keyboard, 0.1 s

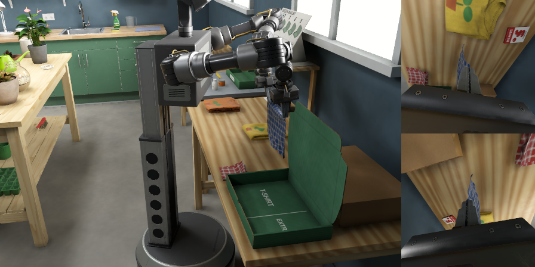R 353 605 1538, 12 98 14, -98 14 -15, 2. L 323 607 1741, 16 97 -16, 98 -14 15, 2. Base. Camera 1658, -1 41 91, 100 2 0

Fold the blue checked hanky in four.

R> x2 L> x2
